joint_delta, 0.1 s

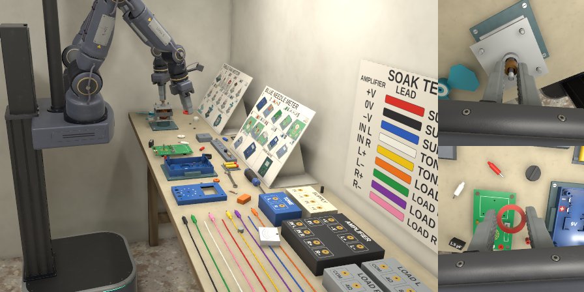R joints -3 18 -4 120 -34 29 19, 439 -231 193, 27 3 -96, 10 -100 0, 35. L joints -4 33 1 110 -31 39 -6, 442 176 142, 5 -3 -100, -58 -82 -1, 15. Torso joints 575. Base. Camera -75 -1843 646, 35 87 -34, 93 -36 3

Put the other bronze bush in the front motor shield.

R500499500501500500500466 L493511497491497509507485 B500500500
